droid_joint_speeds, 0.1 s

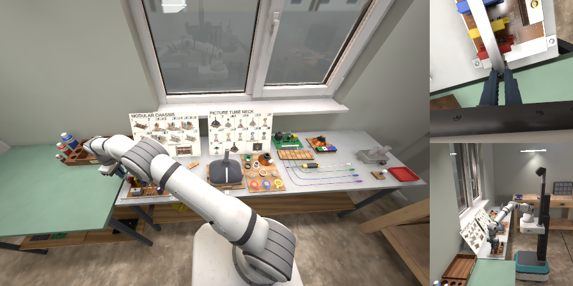R joints -59 64 52 0 64 161, 439 620 104, 1 1 -100, -98 21 -1, 8. Torso joints 479. Base. Camera 4 146 771, 69 -4 -72, -5 -100 0

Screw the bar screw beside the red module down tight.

[0.00, 0.08, -0.16, 0.02, 0.17, -2.04, 0.79, 0.000, 0.000, 0.000, 0.00]
